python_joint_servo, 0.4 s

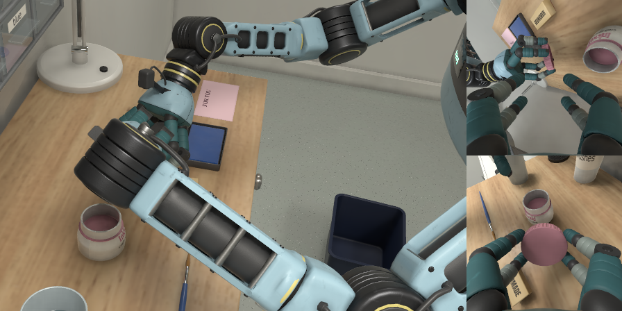R joints 43 12 -45 80 -118 61 -112, 564 71 75, 25 71 -66, 89 -44 -14, 48, tips 19 -32 130, 19 32 131, -19 31 131, -19 -31 131. L joints 41 31 -18 84 -95 88 85, 564 153 163, 15 -77 -62, 53 59 -61, 50, tips 19 33 131, 19 -34 131, -19 -33 131, -19 33 131. Torso joints 816. Camera 422 755 691, 0 -77 -64, -99 -11 13
right.servo_j([0.747, 0.203, -0.777, 1.389, -2.059, 1.072, -1.959])
right.gripper.move(0.048)
right.move_thumb(0.019, -0.032, 0.130)
right.move_index(0.019, 0.032, 0.131)
right.move_middle(-0.019, 0.031, 0.131)
right.move_ring(-0.019, -0.031, 0.131)
left.servo_j([0.712, 0.545, -0.316, 1.460, -1.653, 1.537, 1.481])
left.gripper.move(0.050)
left.move_thumb(0.019, 0.033, 0.131)
left.move_index(0.019, -0.034, 0.131)
left.move_middle(-0.019, -0.033, 0.131)
left.move_ring(-0.019, 0.033, 0.131)
torso.move(0.816)

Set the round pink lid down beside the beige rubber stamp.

right.servo_j([0.897, 0.140, -0.878, 1.272, -2.179, 1.316, -1.678])
right.gripper.move(0.033)
right.move_thumb(0.019, -0.027, 0.130)
right.move_index(0.019, 0.024, 0.130)
right.move_middle(-0.019, 0.024, 0.130)
right.move_ring(-0.019, -0.024, 0.130)
left.move_index(0.019, -0.033, 0.131)
